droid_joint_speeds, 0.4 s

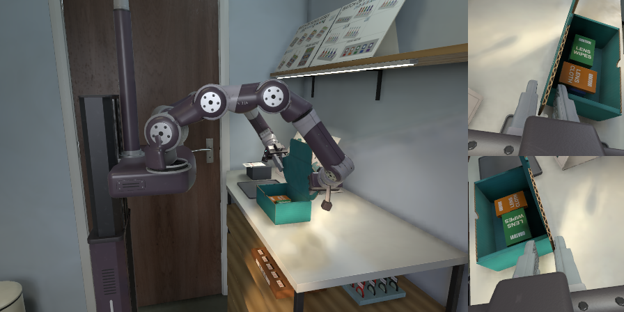R joints 18 59 14 71 -118 -67 41, 559 -157 1022, 15 81 -57, 98 -19 -1, 23. L joints 18 67 1 74 -119 -68 42, 570 161 1021, 13 -81 -58, -99 -16 1, 23. Torso joints 827. Base. Camera 62 -1061 1363, 21 95 -22, 98 -22 0

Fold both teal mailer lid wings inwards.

[0.00, 0.00, 0.00, 0.00, 0.00, 0.00, -0.01, 0.82, 0.00, 0.00, 0.00, 0.00, 0.00, 0.00, 0.00, 0.81, 0.000, 0.000, 0.000, 0.000]
